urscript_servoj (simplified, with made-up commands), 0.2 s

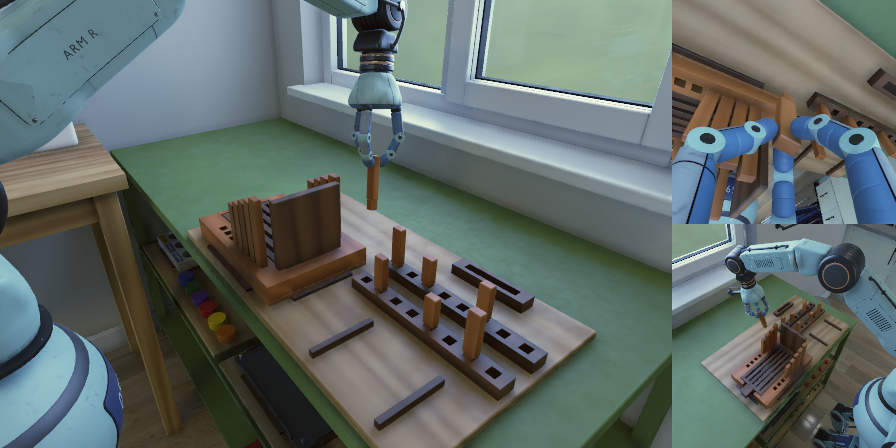R joints -11 43 59 -10 82 104, 569 74 188, -18 -18 -97, 0 -98 18, 13, tips 0 -15 146, 13 7 146, -13 7 146. Torso joints 270. Base. Camera 72 -510 466, 51 72 -47, 81 -58 -2
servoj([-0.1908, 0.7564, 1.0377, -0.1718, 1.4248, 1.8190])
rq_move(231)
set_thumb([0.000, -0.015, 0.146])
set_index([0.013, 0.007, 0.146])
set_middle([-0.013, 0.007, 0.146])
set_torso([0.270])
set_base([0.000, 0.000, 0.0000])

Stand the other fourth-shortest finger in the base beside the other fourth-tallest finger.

servoj([-0.2834, 0.8011, 0.9526, -0.1807, 1.5148, 1.9035])
rq_move(255)
set_thumb([0.000, -0.013, 0.146])
set_index([0.006, 0.005, 0.143])
set_middle([-0.007, 0.005, 0.144])
